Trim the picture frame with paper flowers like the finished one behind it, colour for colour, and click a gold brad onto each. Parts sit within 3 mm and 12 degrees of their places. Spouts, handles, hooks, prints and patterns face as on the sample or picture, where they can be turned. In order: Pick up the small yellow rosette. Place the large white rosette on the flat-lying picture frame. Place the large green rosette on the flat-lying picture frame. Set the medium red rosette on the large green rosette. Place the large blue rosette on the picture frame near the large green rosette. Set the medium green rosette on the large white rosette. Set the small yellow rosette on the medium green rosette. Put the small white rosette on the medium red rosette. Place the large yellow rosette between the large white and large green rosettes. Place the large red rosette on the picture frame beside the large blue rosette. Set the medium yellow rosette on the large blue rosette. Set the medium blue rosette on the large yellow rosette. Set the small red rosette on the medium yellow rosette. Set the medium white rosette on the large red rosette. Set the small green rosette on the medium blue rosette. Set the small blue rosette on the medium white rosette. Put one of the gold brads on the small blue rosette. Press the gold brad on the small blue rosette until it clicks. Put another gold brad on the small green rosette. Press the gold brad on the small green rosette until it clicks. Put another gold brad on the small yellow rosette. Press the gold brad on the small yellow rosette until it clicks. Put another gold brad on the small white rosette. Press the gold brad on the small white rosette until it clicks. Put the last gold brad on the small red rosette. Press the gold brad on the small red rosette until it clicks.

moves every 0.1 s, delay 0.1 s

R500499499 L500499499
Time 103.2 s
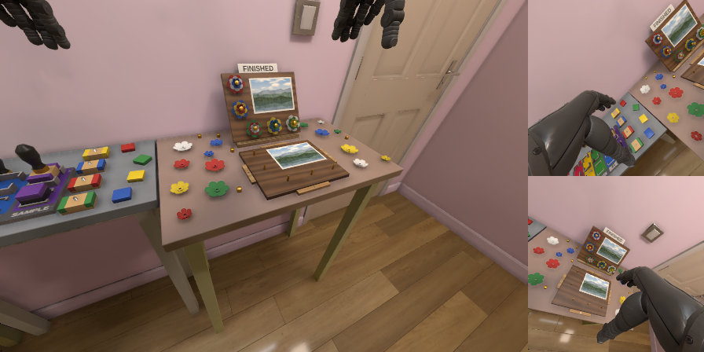C539 R536498335500600500479500598096t515488623i521606624m504606625r487607622l472604602e594499280 L430507320500600500521500402096t515512623i521394624m504394625r487393622l472396602e398503243 E488522

R510509504499506501500
R526524513498516502500
R544540524497527503500
R554550531497533504500
R559555536497536505500
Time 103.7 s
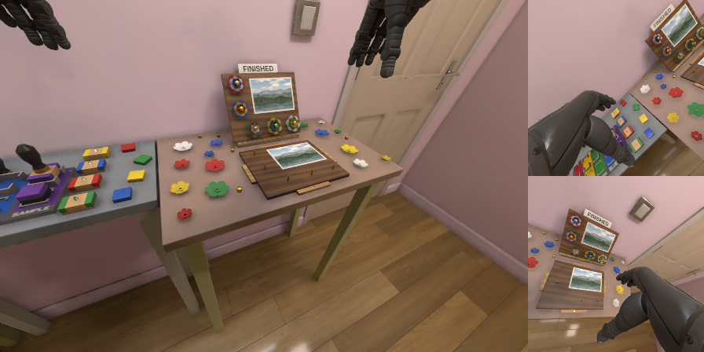C539 R551513344495600497512504599096t515488623i521606624m504606625r487607622l472604602e603507281 L431507320500600500521500402096t515512623i521394624m504394625r487393622l472396602e398503243 E488522

R560557538496537505500
R559557539496537504500e512523505
R560559540496537504500
R560560542497536504500
R560563542497536504500
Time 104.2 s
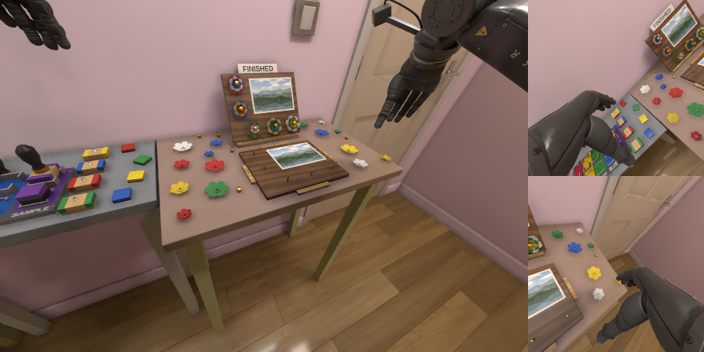C538 R579548366484599496569514571096t515488623i521606624m504606625r487607622l472604602e606524285 L428510319500600500522500402096t515512623i521394624m504394625r487393622l472396602e396506241 E488522

R553561538497533503500
R542554531498528503500
R528541521499519502500
R515527510500509500500
R503514503
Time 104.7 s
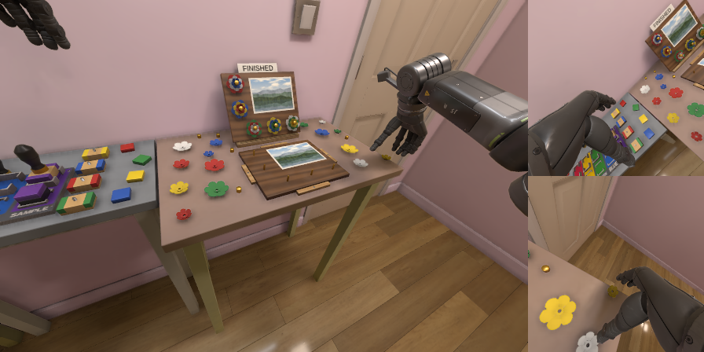C539 R601570380478598499591520535096t515488623i521606624m504606625r487607622l472604602e602530293 L430507320500600500521500402096t515512623i521394624m504394625r487393622l472396602e398503242 E488522

R496504499
R489499498
R483497497
R475498497
R469498497
